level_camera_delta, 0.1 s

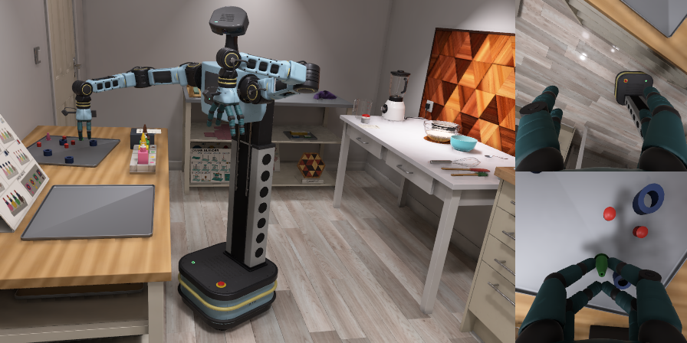R -750 583 1966, -1 100 0, -33 0 94, 12, tips 18 -13 131, 19 15 131, -19 7 128, -19 -6 128. L -82 359 1437, 0 100 0, -66 0 76, 112, tips 19 66 131, 19 -66 131, -19 -66 131, -19 66 131. Base. Camera 1482, 2 33 94, 100 -7 0

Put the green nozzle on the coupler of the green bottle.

R566462481500478499488t500509497i500486495m500497499r500504498 L500500500500500500500 B500500500
